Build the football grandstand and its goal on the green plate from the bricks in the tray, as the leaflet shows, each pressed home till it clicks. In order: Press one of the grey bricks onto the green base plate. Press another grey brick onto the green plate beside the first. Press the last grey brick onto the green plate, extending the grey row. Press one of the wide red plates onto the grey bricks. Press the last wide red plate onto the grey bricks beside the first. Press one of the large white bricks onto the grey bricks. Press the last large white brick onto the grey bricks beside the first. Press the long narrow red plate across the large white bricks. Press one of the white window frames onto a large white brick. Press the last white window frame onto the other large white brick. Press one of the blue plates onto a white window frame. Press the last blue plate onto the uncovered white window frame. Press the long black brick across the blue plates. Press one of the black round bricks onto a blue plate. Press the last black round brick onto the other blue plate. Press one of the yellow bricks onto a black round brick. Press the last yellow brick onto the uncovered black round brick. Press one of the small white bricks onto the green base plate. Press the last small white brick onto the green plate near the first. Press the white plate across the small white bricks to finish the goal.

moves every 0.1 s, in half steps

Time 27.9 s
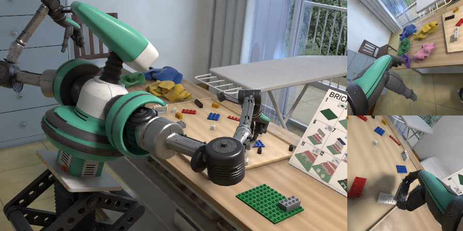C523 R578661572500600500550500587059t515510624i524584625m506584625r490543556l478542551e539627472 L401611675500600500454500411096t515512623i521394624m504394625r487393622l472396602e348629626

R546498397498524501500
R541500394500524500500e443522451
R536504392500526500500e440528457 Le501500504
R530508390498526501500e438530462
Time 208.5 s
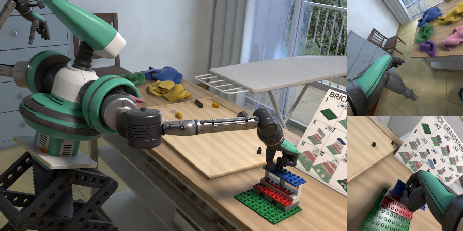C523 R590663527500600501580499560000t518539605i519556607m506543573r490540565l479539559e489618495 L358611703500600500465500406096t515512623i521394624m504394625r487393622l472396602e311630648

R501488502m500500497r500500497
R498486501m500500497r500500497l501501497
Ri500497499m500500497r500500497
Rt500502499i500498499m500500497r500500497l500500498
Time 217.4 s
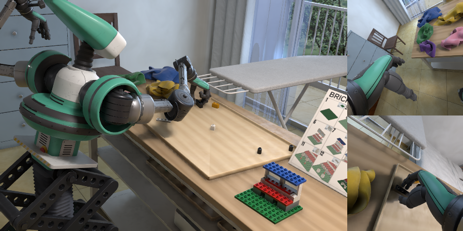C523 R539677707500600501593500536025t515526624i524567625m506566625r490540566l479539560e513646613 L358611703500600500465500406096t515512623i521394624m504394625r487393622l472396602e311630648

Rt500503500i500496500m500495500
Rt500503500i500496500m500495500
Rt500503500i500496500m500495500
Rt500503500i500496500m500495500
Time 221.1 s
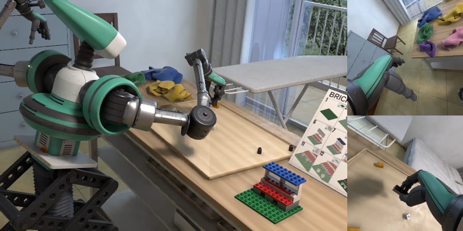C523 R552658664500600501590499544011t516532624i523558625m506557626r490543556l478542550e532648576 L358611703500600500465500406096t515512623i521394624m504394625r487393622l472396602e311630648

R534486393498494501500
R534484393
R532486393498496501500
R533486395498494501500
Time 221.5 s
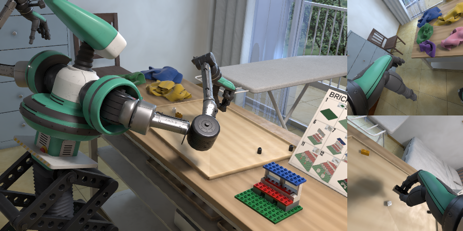C523 R559655642500600501588499547011t516532624i523558625m506557626r490543556l478542550e533647554 L358611703500600500465500406096t515512623i521394624m504394625r487393622l472396602e311630648

R533488395498494501500
R532488393500494500500
R532488393500494500500e462452386
R532488393498494501500e452434386
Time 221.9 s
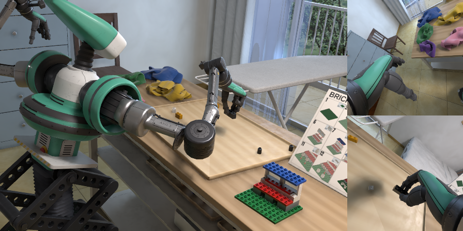C523 R565653619501600501586499551011t516532624i523558625m506557626r490543556l478542550e528641531 L358611703500600500465500406096t515512623i521394624m504394625r487393622l472396602e311630648

R531490396498494501500
R531492396500494500500
R533490395501494502500
R532488393501496502500e420416437
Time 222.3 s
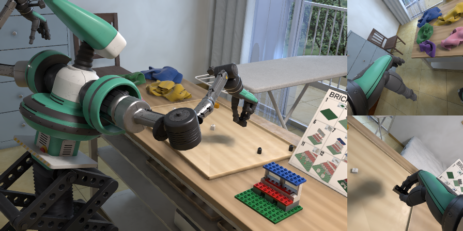C523 R572651597500600500584500555011t516532624i523558625m506557626r490543556l478542550e513621510 L358611703500600500465500406096t515512623i521394624m504394625r487393622l472396602e311630648

R532490393500496500500e429442455
R534492395500496500500
R534494395500494500500
R533494395500494500500
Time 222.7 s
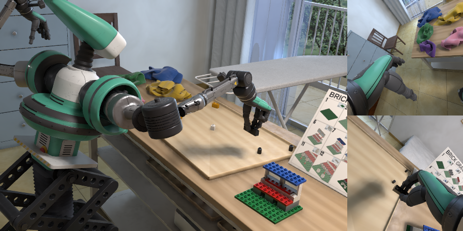C523 R579649575500600500582500557011t516532624i523558625m506557626r490543556l478542550e499612502 L358611703500600500465500406096t515512623i521394624m504394625r487393622l472396602e311630648

R532496393500494500500
R532496393500494500500
R532498393
R533498395500496500500
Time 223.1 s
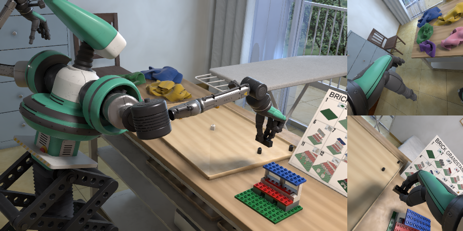C523 R585649553500600501580499560011t516532624i523558625m506557626r490543556l478542550e493612498 L358611703500600500465500406096t515512623i521394624m504394625r487393622l472396602e311630648

R533500395500494500500
R532504400498494501500
R530506405497494499500
R525508420
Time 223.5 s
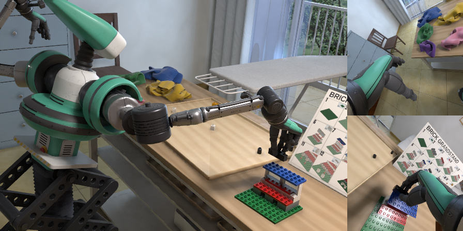C523 R592649531500600500577499564011t516532624i523558625m506557626r490543556l478542550e494615498 L358611703500600500465500406096t515512623i521394624m504394625r487393622l472396602e311630648

R519512439500498500500
R513514461500498500500
R507512478
R501508491
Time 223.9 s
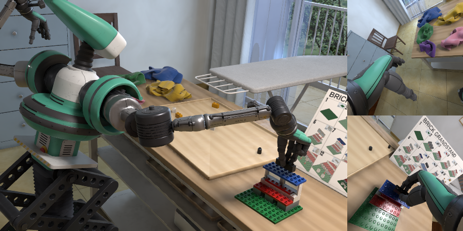C523 R595652522501600501576499565011t516532624i523558625m506557626r490543556l478542550e496617498 L358611703500600500465500406096t515512623i521394624m504394625r487393622l472396602e311630648

hold
R500500500
hold
hold
R500502504500496500500
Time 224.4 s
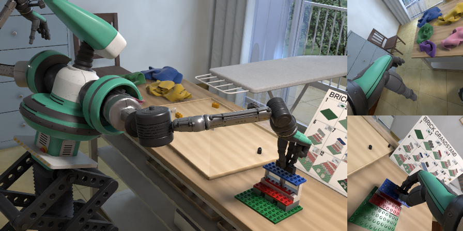C523 R595653522501600500576499565011t516532624i523558625m506557626r490543556l478542550e496617498 L358611703500600500465500406096t515512623i521394624m504394625r487393622l472396602e311630648

R500506506500494500500
R502508506
R501508502500498500500
R500508500t500515495m499490495
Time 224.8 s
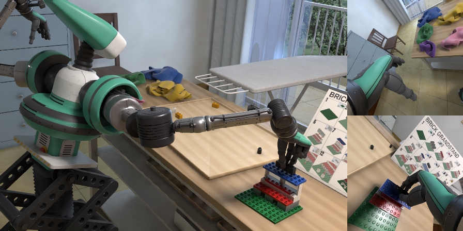C523 R595654523501600500574499567011t516532624i523558625m506557626r490543556l478542550e496618499 L358611703500600500465500406096t515512623i521394624m504394625r487393622l472396602e311630648

R499508498
R500506500
R500506500
hold
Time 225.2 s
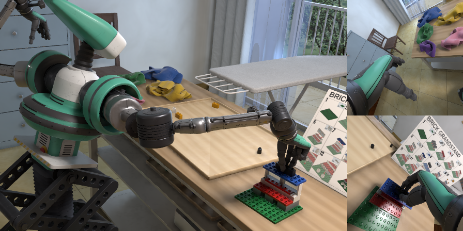C523 R595656523501600500574499567011t515532624i523558625m506557625r490543556l478542550e496618499 L358611703500600500465500406096t515512623i521394624m504394625r487393622l472396602e311630648

hold
hold
R500500500
R500498500
R499498503
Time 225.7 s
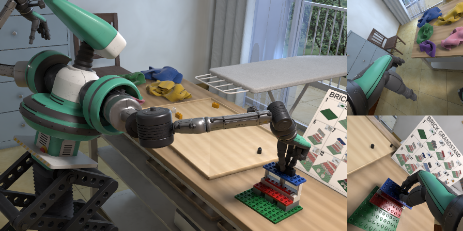C523 R595655523501600500574499567011t515532624i523558625m506557625r490543556l478542550e496618499 L358611703500600500465500406096t515512623i521394624m504394625r487393622l472396602e311630648

R499498503500498500500
R499500503
hold
R500502500
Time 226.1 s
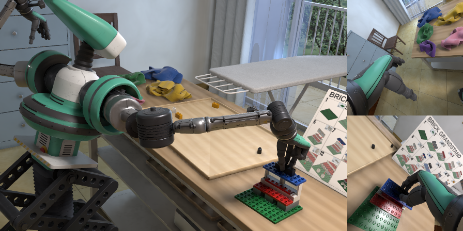C523 R595656523501600500573499568011t515532624i523558625m506557625r490543556l478542550e496618499 L358611703500600500465500406096t515512623i521394624m504394625r487393622l472396602e311630648

R500504500
hold
R500502500
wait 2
R500508500500498500500t502523492i499490496m499488494l500500501
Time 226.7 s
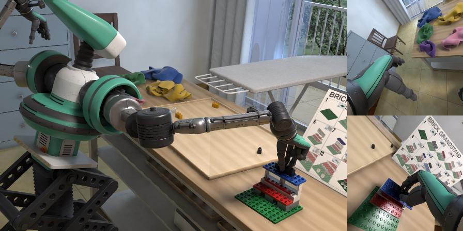C523 R595656523501600500574499568011t515532624i523558625m506556625r490543556l478542550e496618499 L358611703500600500465500406096t515512623i521394624m504394625r487393622l472396602e311630648

R500514500500496500500t502526490i498489495m499486493
R500520500500496500500i498489495
R500524500t502526490i498489496
Rl501500500
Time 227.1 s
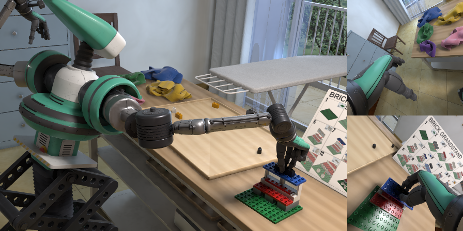C523 R595657523502600501572498569010t515532624i523558625m505556625r490543556l478542551e496618498 L358611703500600500465500406096t515512623i521394624m504394625r487393622l472396602e311630648

hold
R501510502
R500504500
R500504500
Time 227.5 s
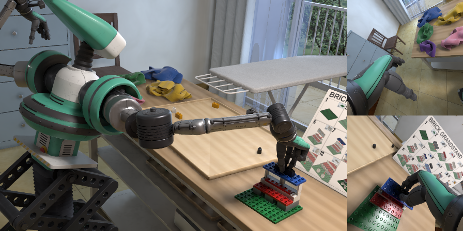C523 R595657523501600501572499569010t515532624i524558625m505556625r490543556l478542551e496618498 L358611703500600500465500406096t515512623i521394624m504394625r487393622l472396602e311630648

R500504500
hold
hold
R500500500500500500500
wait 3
Rt501516495i499493497m500491496
R500502500t500503499i500499499m500498499
R501504502t500499500i500501500m500501500
Rt500499500i500501500m500501500
Rt500499500i500502500m500502500
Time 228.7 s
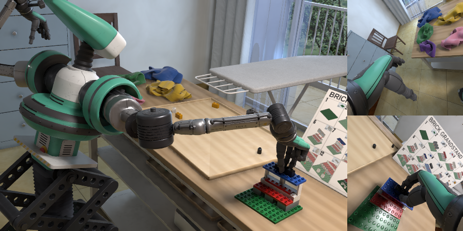C523 R595657523501600501572499569014t515530624i524559625m505558625r490543556l478542551e496618498 L358611703500600500465500406096t515512623i521394624m504394625r487393622l472396602e311630648

Rt500498500i500503500m500503500
Rt500495500i500506500m500508500r500498502l500499502
Rt500495500r500497504
Rt500497500r500498506l501498505
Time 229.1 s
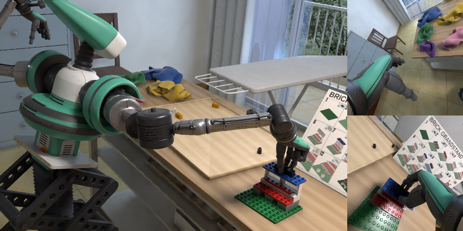C523 R595657523501600501572499569025t515525624i524565625m505565625r490541559l478541553e496618498 L358611703500600500465500406096t515512623i521394624m504394625r487393622l472396602e311630648

Rt500501500m501502500l500499504
Rt500503500i500501500r500500503l500500503
Rr500500502l500500502
R500496500r500500502
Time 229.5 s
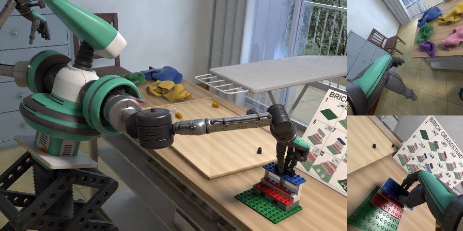C523 R595657523501600501572499569024t515527624i524566625m506566625r490540563l478540557e496618498 L358611703500600500465500406096t515512623i521394624m504394625r487393622l472396602e311630648

R500492500r500500502l500500502
R500488500r500500502l500500501
R499478498r500500502
R499472498l501499501
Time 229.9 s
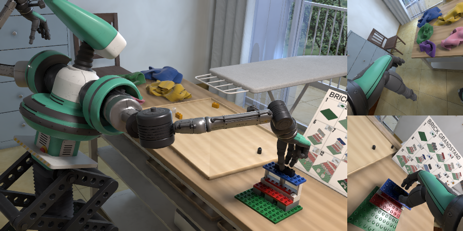C523 R595654523501600501572499569024t515527624i524566625m506566625r490540566l478540559e497618499 L358611703500600500465500406096t515512623i521394624m504394625r487393622l472396602e311630648

R498472501
R501478502
R500488500
hold
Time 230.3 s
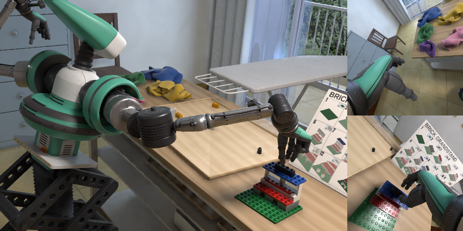C523 R595650523501600501572499569024t515527624i524566625m506566625r490540566l479539559e497618499 L358611703500600500465500406096t515512623i521394624m504394625r487393622l472396602e311630648

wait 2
Rt500499500i500501501
Rt500493501i499509502m499493495
Rt499480502i497523502m499482481
Rt500471501i496531500m499477462
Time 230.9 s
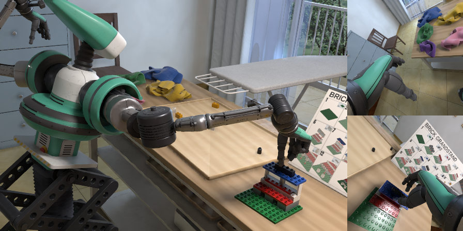C523 R595650523501600501572499569038t514514626i522583628m506552612r490540566l479539559e497618499 L358611703500600500465500406096t515512623i521394624m504394625r487393622l472396602e311630648

Rt500469498i493527497m500487459
Rt501479497i494516496m501497472
Rm501500488
Rt500496499m500500495
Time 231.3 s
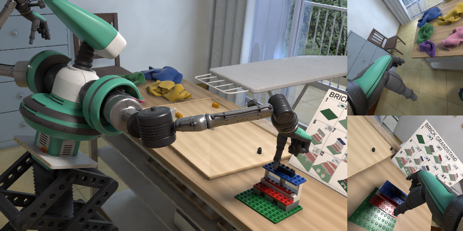C523 R595650523501600501572499569070t515489623i516603625m506543576r490540566l479539559e497618499 L358611703500600500465500406096t515512623i521394624m504394625r487393622l472396602e311630648

Ri499503499m500500498
R500496504t500504501i499496501
R500488511t500510501i500490501
R499482526t500511501i500488501
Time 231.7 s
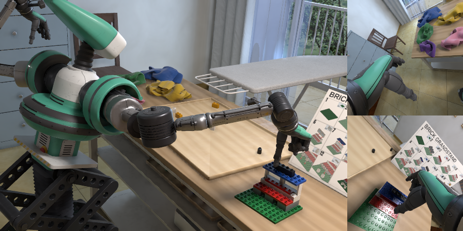C523 R595649525501600501572499569059t515495624i515595626m506544574r490540566l479539559e497617499 L358611703500600500465500406096t515512623i521394624m504394625r487393622l472396602e311630648

R496486546498502501500t500511499i500489495
R494496567t500510494i500490489
R493506578500502500500t500512488i501489483
R493514582501504502500t500512484i501490487
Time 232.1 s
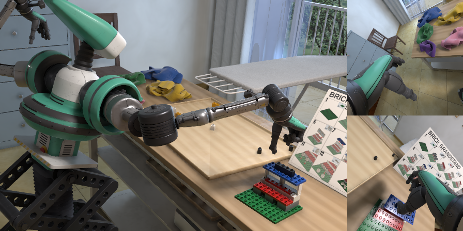C523 R594648539501600500573499568036t516511616i516579611m506544574r490540566l479539559e498617500 L358611703500600500465500406096t515512623i521394624m504394625r487393622l472396602e311630648

R495520581t501510488i501490493
R494522579500504500500t501512493i501490498
R494524579t501510498i500495500
R494526579500504500500t500504499i500496500
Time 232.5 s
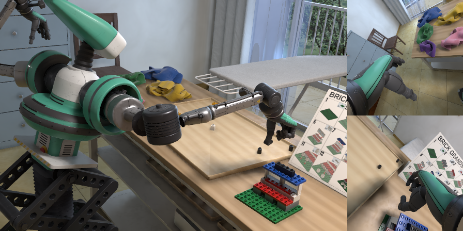C523 R593653556500600500575500566018t517524607i517570608m506544574r490540566l479539559e501617501 L358611703500600500465500406096t515512623i521394624m504394625r487393622l472396602e311630648

R493528578
R495528577500502500500t500499500
R495532577500502500500t501502500
R495534577500504500500t500501500i500497499m500500499r500500499
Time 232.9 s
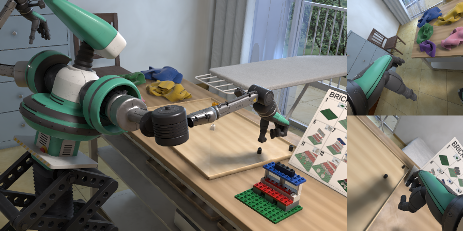C523 R592660572500600500576501565017t517525606i517568608m506544574r490540566l479539559e506619505 L358611703500600500465500406096t515512623i521394624m504394625r487393622l472396602e311630648

R495536575i500499500m501500500r499500500
R495540571502504499500t500501500i500501500m501500500r499500500
R495542566i500501500m500500501r500500501
R494542558500502500500r501500500
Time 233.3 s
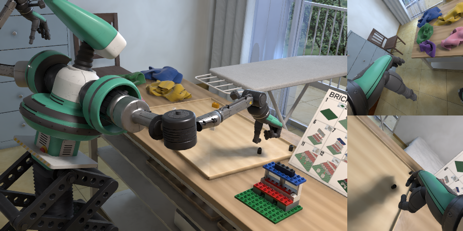C523 R591668586500600500578500563015t517526606i517568608m507544574r490540566l479539559e513624510 L358611703500600500465500406096t515512623i521394624m504394625r487393622l472396602e311630648

R496538545
R497532531500502500500
R499524515
R500516506
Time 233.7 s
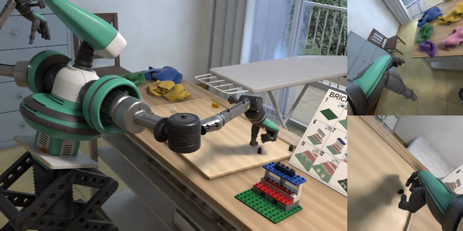C523 R590675592499600500578501562015t517526606i517568607m506544575r491540566l479539559e516627513 L358611703500600500465500406096t515512623i521394624m504394625r487393622l472396602e311630648

hold
hold
hold
R503504497499500498500
R505510496
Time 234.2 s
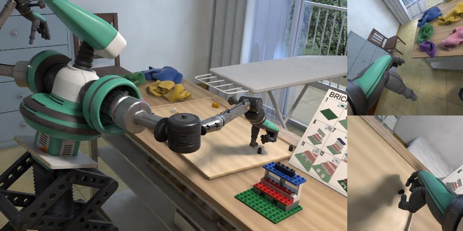C523 R591676592500600500578500562015t517526606i517568607m506544575r491540566l479539559e516627513 L358611703500600500465500406096t515512623i521394624m504394625r487393622l472396602e311630648

R505516496
R502518499
R500520500
R500518500
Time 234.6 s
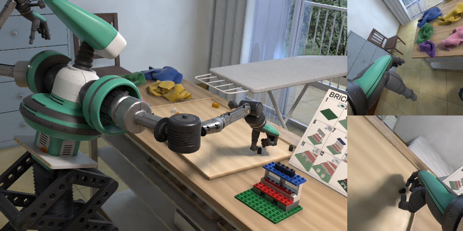C523 R591679592500600500578500562015t517526606i517568607m506544575r491540566l479539559e516628513 L358611703500600500465500406096t515512623i521394624m504394625r487393622l472396602e311630648

R500514500
R500510500
hold
hold
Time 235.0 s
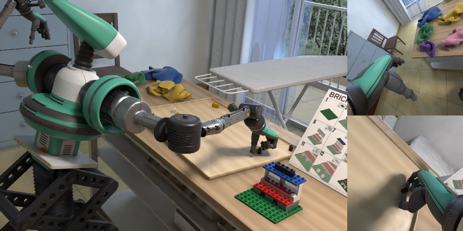C523 R591682592500600500578500562015t517526606i517568607m506544575r491540566l479539559e516628513 L358611703500600500465500406096t515512623i521394624m504394625r487393622l472396602e311630648

R500500500
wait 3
Rt500505500i500495500
hold
Ri501495500
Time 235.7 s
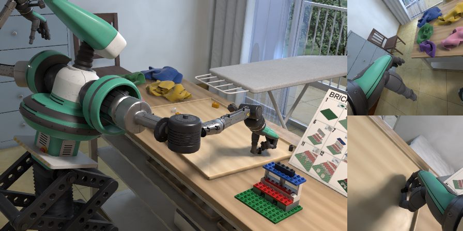C523 R591682592500600500578500562009t517530606i518564608m506544575r491540566l479539559e516628513 L358611703500600500465500406096t515512623i521394624m504394625r487393622l472396602e311630648

Ri501495500
Rt500501500i500495500
Rt500502500i500495500
Rt500503500i500498500
Rt501501499m500500499
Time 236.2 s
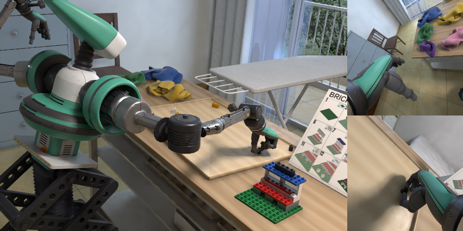C523 R591682592500600500578500562005t517532607i518559608m506544575r491540566l479539559e516628513 L358611703500600500465500406096t515512623i521394624m504394625r487393622l472396602e311630648

Rt501503498i501496498m500500497r499500497l500500498
Rt501504497i501495497
Rm500500497r500500497l501500497
Rt500505498i501494497m500500497r500500497
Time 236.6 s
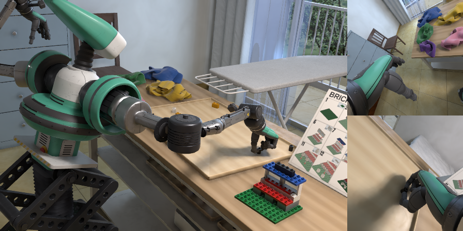C523 R591682592500600500578500562004t518533606i518559608m506544572r490540563l479539557e516628513 L358611703500600500465500406096t515512623i521394624m504394625r487393622l472396602e311630648

Rm500500497l501501498
Rm500500497r500500497l500500498
R500496500
R500494500m500500497r500501497l500500498
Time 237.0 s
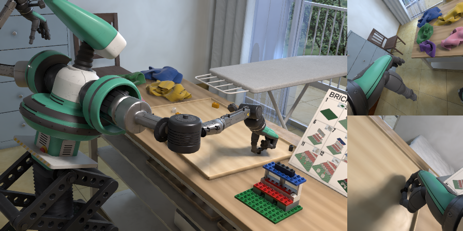C523 R591682592500600500578500562003t518533606i518559608m506544568r490540560l479539555e516628513 L358611703500600500465500406096t515512623i521394624m504394625r487393622l472396602e311630648

R500488500
R500480500m500500497r500501497l500501498
R499474498
R497472499t500504498m500501498r500501498l500501498
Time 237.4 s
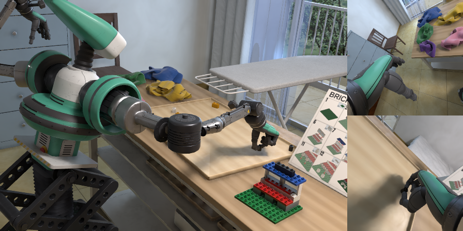C523 R591678592500600500578500562003t518533606i518559608m506544565r490541557l478540552e516628513 L358611703500600500465500406096t515512623i521394624m504394625r487393622l472396602e311630648

R498474501
R500480500
R500488500m500500499r499502499l500501500
hold
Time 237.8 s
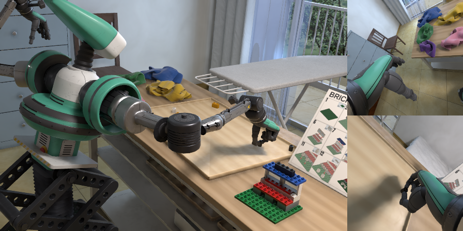C523 R591674592500600500578500562004t518533606i518559608m506545563r490542556l478541551e516627513 L358611703500600500465500406096t515512623i521394624m504394625r487393622l472396602e311630648

R500498500
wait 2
R501484491
R503470480
R508456454
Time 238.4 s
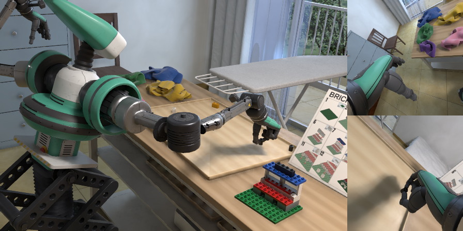C523 R592671590500600500578500562004t518533606i518559608m506545563r490543556l478542551e515626512 L358611703500600500465500406096t515512623i521394624m504394625r487393622l472396602e311630648

R510454432
R514454413
R515458406e464472473
R516462402500500500500e465480475
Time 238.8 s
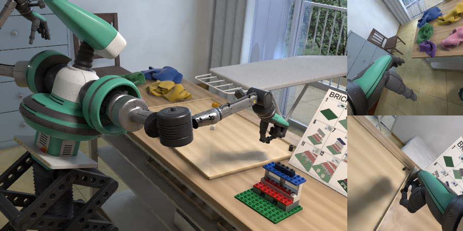C523 R594662573501600500579500562004t518533606i518559608m506545563r490543556l478542551e509620507 L358611703500600500465500406096t515512623i521394624m504394625r487393622l472396602e311630648

R515466400e468484478
R517468399e471488481
R516470397502500499500e477492485
R516474397
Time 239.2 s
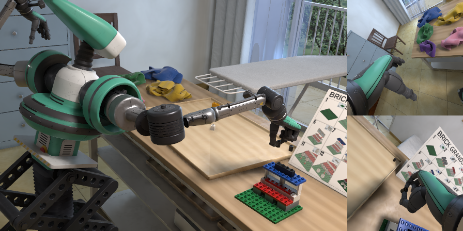C523 R597655552501600500579499562004t518533606i518559608m506545563r490543556l478542551e503617503 L358611703500600500465500406096t515512623i521394624m504394625r487393622l472396602e311630648

R516476397499500498500
R516478397
R518482397
R517488399
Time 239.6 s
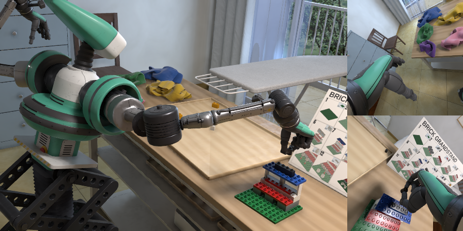C523 R601650530502600500579498562004t518533606i518559608m506545563r490543556l478542551e501617502 L358611703500600500465500406096t515512623i521394624m504394625r487393622l472396602e311630648

R515494406
R512502420
R510510438
R507516463
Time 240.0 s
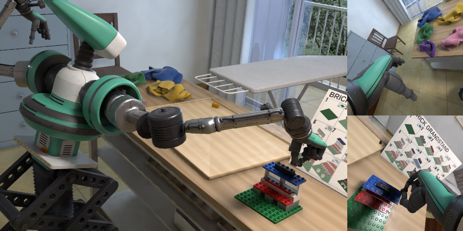C523 R603651513502600500579498562004t518533606i518559608m506545563r490543556l478542551e504620503 L358611703500600500465500406096t515512623i521394624m504394625r487393622l472396602e311630648

R504516481
R502510493499500498500
hold
hold
